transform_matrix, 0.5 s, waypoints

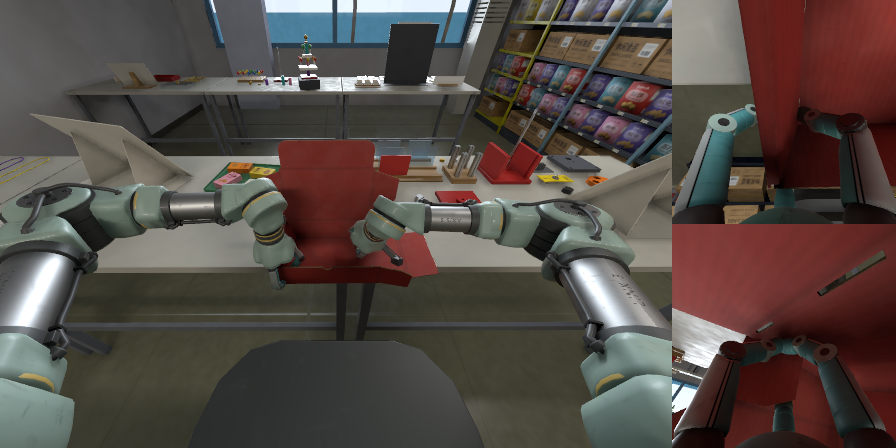R 551 -71 15, 48 14 -87, -28 96 1, 0, tips 0 -8 143, 3 1 143, -10 5 145. L 440 137 18, 1 0 -100, 50 -87 1, 26, tips 0 23 145, 18 -10 144, -18 -8 143. Base. Head 0 42. Camera 106 -1 507, 74 0 -68, 0 -100 0
right matrix: -0.834 -0.276 0.478 0.551 -0.235 0.961 0.145 -0.071 -0.499 0.009 -0.867 0.015; gripper: 0.000; thumb: 0.000 -0.008 0.143; index: 0.003 0.001 0.143; middle: -0.010 0.005 0.145
left matrix: 0.867 0.498 0.009 0.440 0.498 -0.867 -0.004 0.137 0.006 0.008 -1.000 0.018; gripper: 0.026; thumb: 0.000 0.023 0.145; index: 0.018 -0.010 0.144; middle: -0.018 -0.008 0.143
base: 0.000 0.000 0.000
head: 0.000 0.742

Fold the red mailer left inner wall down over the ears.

right matrix: -0.847 -0.271 0.457 0.547 -0.235 0.963 0.136 -0.072 -0.476 0.008 -0.879 -0.003; gripper: 0.034; thumb: 0.000 0.016 0.126; index: -0.027 -0.016 0.113; middle: 0.023 -0.013 0.115
left matrix: 0.875 0.484 0.001 0.445 0.484 -0.875 -0.002 0.154 0.000 0.002 -1.000 0.017; gripper: 0.000; thumb: 0.000 -0.001 0.133; index: -0.007 0.006 0.128; middle: 0.008 0.001 0.129
